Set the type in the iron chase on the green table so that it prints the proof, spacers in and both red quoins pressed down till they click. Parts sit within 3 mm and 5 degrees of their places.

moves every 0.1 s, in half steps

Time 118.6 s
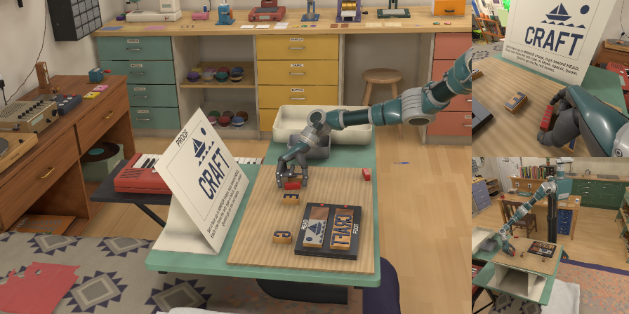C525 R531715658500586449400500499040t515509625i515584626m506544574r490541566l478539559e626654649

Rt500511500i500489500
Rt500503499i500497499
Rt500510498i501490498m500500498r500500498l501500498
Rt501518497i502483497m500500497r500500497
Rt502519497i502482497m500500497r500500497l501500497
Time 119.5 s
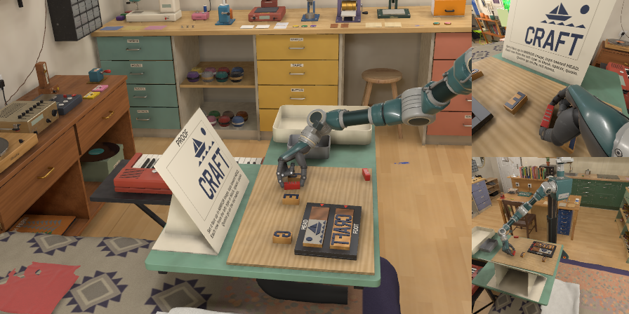C525 R531715658500586449400500499028t515517624i515577625m506544568r490540560l479540555e626654649

R503492499
R503480499m500500497r500501497l500501498
R504464495
R505450491500502500500
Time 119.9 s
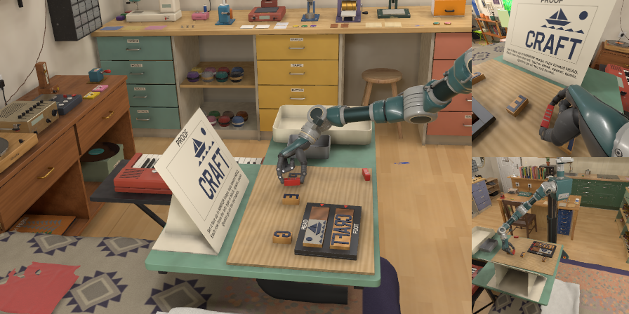C525 R531710658500586449400500500028t515517624i515577625m506544565r490541557l478541552e628653650

R517448472500506500500m500501498r499501499l500501498
R533456444500512500500
R548470416498516499500
R555484397498518499500
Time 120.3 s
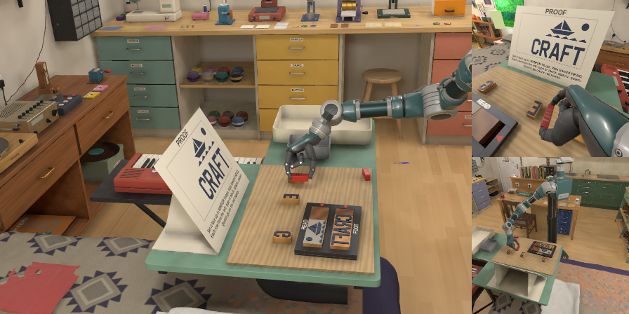C525 R538703644496586449400500509029t515517624i515577625m506545563r490542556l478542551e643653653

R556494389500520500500
R554498388500520500500
R546504404498518499500
R532516429498512499500
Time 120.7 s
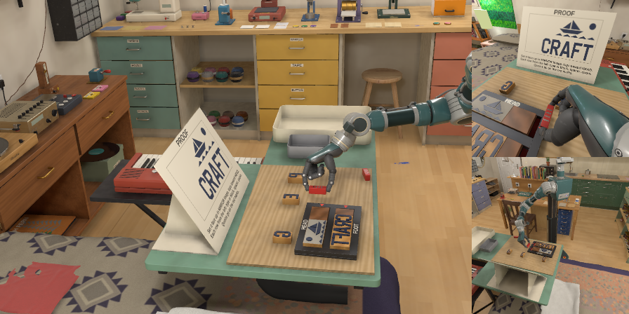C525 R548703624488586450403500522029t515517624i515577625m506545563r490542556l478542551e659656650

R519526458498506499500
R507526481
R502520494
hold
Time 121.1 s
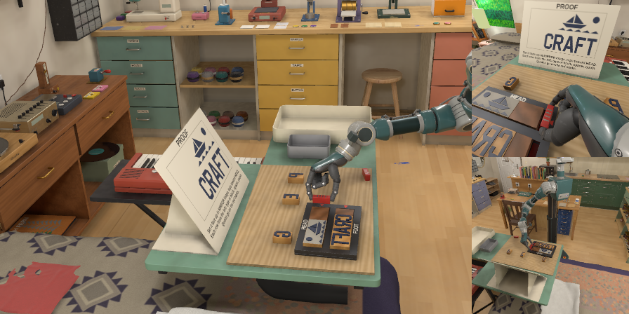C525 R549708620488586450403500524029t515517624i515577625m506545563r490542556l478542551e662659646

hold
hold
R501502496
R500506494
R499508491
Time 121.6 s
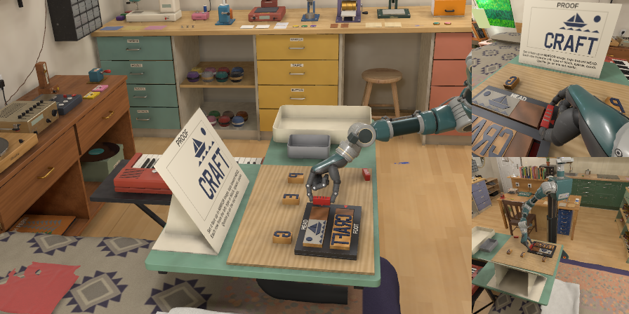C525 R549709619488586450403500524029t515517624i515577625m506545563r490542556l478542551e662660646

R497506490
R497506490
R498504493
R500504494
